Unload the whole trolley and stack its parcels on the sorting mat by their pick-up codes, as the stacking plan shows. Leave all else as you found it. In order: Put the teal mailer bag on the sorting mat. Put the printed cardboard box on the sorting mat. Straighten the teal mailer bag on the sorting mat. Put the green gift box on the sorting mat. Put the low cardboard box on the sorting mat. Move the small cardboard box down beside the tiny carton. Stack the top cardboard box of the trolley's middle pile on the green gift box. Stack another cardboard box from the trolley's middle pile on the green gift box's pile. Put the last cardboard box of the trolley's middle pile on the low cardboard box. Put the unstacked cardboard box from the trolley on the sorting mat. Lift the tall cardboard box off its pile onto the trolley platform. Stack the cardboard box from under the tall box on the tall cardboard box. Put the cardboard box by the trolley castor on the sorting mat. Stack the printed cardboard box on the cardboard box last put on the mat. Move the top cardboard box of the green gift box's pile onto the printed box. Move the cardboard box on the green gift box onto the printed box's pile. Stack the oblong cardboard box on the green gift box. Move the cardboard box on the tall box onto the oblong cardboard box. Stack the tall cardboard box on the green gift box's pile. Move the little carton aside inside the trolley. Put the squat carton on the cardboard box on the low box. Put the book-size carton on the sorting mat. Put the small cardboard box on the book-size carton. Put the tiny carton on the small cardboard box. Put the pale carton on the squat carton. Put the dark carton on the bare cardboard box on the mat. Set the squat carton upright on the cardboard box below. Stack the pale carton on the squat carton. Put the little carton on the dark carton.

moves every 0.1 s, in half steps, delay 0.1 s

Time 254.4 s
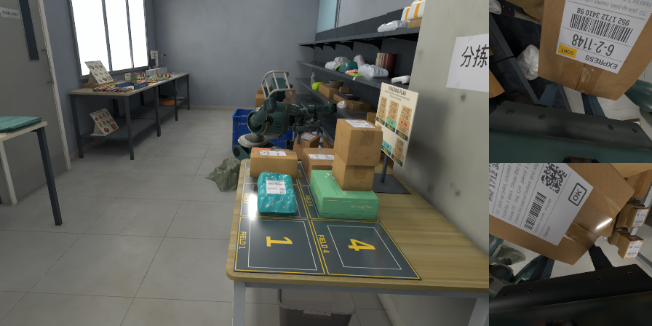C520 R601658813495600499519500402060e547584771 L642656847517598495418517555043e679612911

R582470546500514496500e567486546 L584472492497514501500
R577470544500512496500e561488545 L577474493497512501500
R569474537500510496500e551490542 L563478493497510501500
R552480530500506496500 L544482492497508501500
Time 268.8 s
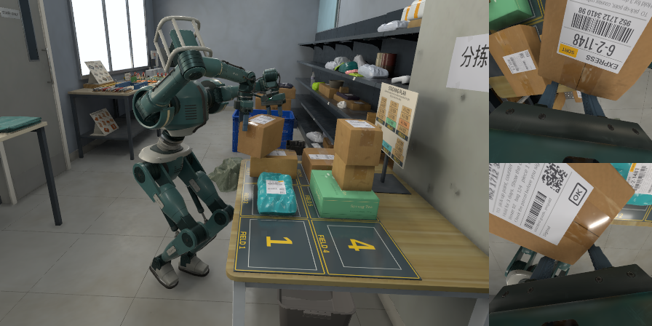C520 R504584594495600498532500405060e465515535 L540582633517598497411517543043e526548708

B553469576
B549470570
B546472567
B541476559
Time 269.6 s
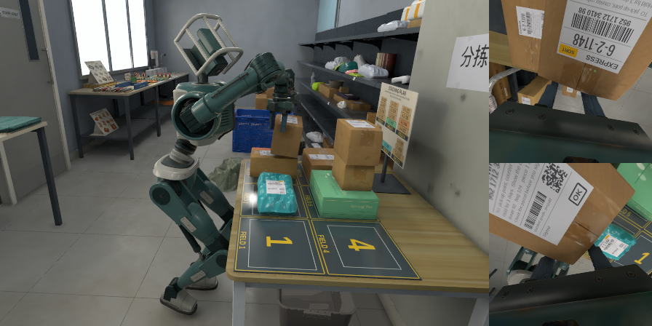C520 R538584594496600497564500424060e521515524 L558582643517598503402517507043e517548708

B506495511
hold
hold
hold
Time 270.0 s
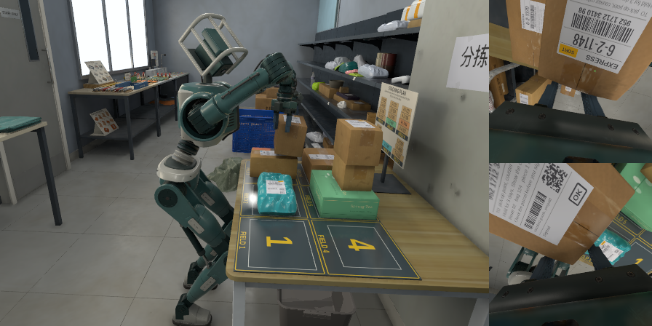C520 R540584594496600497567500425060e523515524 L558582644517598504402517504043e517548708

hold
hold
R512494517 L508496488
R528494520 L523498489
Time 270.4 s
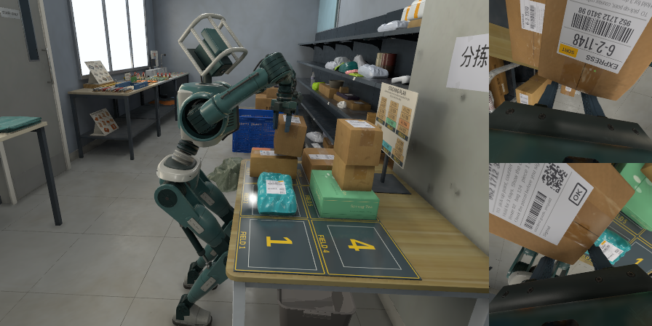C520 R541584594496600496567500425060e523515525 L559582645517598504402517504043e517548708

R547496523 L542500491
R561496525 L556500494
R575496529 L569500495
R583498531e516524545 L578502495
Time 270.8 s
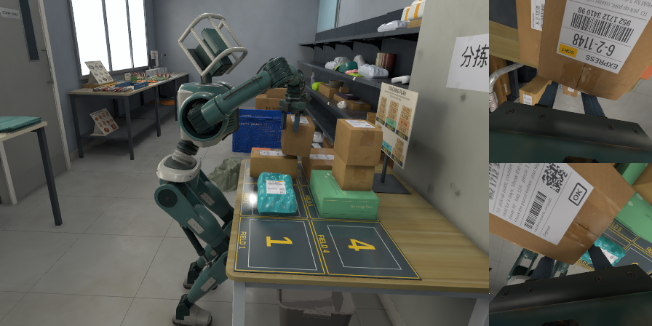C520 R554585596496600496567500426060e527520529 L572583647517598504402517504043e521549704

R589500532504496495500e515524552 L584502496
R589498532e515530556 L584502496
R589498532e516536563 L582502495
R586498533e512540572 L580502494500498500500
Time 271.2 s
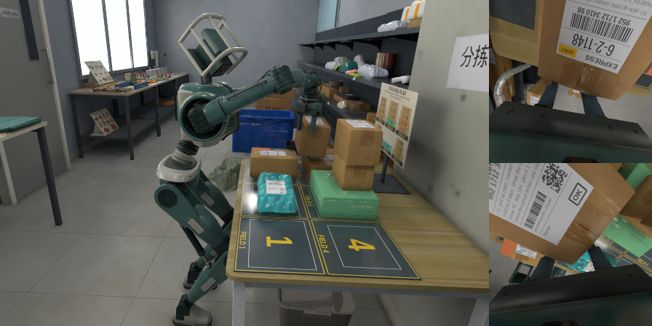C520 R571586599496600496567500426059e530525537 L588585649517598503402517504043e526549699

R574502531 L571504492
R562506528 L556508489
R545512526 L538514485
R526516524 L521518484
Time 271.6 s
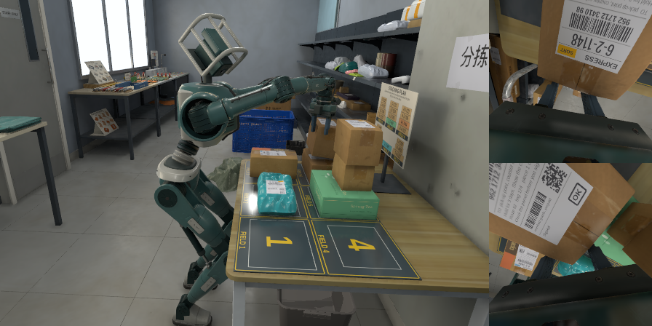C520 R587590601495600496567500426059e533537553 L604588652517598504401517504043e533550690

R512518521 L508518479
R502514519 L500514478
R498510517 L496510476
R500506518504496497504 L496506476
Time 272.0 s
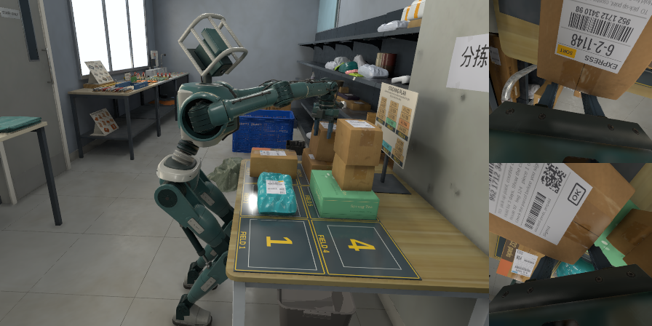C520 R588593602497600495567499426059e533540555 L606592652517598504402517504043e533552689

R500504518
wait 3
R497502521504496500500
hold
hold
R493502514504496500517 L499498484498498499513
